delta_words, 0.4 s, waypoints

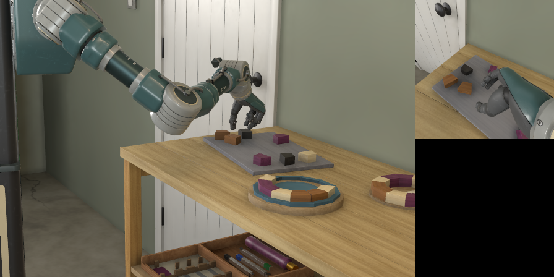R 108 479 1994, -23 92 30, 82 2 58, 41, tips 14 19 124, 24 74 125, 6 75 125, -10 40 66, -22 39 60. Base. Camera 565, 0 25 97, 100 -2 0

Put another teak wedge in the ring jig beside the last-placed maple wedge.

R left 11 down 18 away 54 tipaway 1 ccw 10 open 1t500500500i500500500m500500500r500500500l500500500 B500500500
